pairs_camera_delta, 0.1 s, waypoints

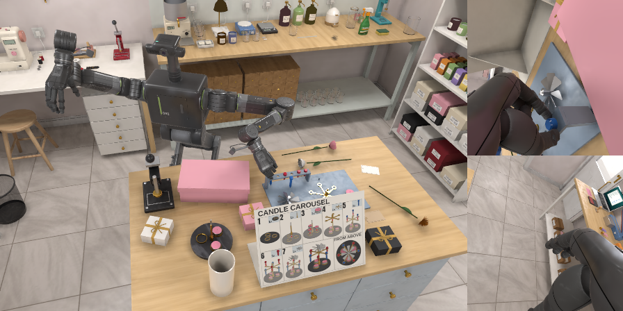R -625 -204 1298, -2 74 67, -21 65 -73, 96, tips 15 -12 123, 21 106 124, 4 106 125, -13 107 122, -28 104 102. L 167 90 1550, 48 58 66, -23 -64 73, 8, tips 16 -28 125, 16 -58 126, 7 -45 63, -10 -43 56, -22 -42 51. Base. Camera 1186, 2 -74 -67

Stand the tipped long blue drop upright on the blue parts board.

R: position x=+1 y=+1 z=-1 rotation rx=+0.2 ry=+0.0 rz=+0.0 | L: position x=+0 y=+1 z=+1 rotation rx=+0.6 ry=+0.6 rz=+0.4 grip=+5 thumb thumb_x=+0 thumb_y=+5 thumb_z=+0 index index_x=-1 index_y=-8 index_z=+0 middle middle_x=+0 middle_y=+0 middle_z=+1 ring ring_x=+0 ring_y=+1 ring_z=+2 little little_x=+1 little_y=+1 little_z=+1 | base forward=+0 left=+0 turn_left=+0.0
